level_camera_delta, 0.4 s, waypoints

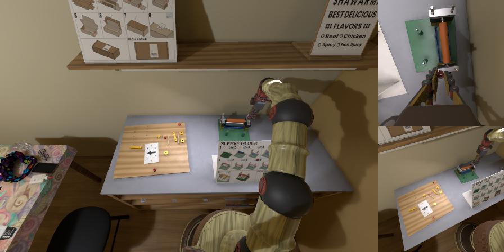R 445 757 675, 2 100 5, 16 -5 99, 16. Base. Camera 932, 0 79 61, 100 0 0

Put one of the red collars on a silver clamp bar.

R509512499500500500484 B500500500
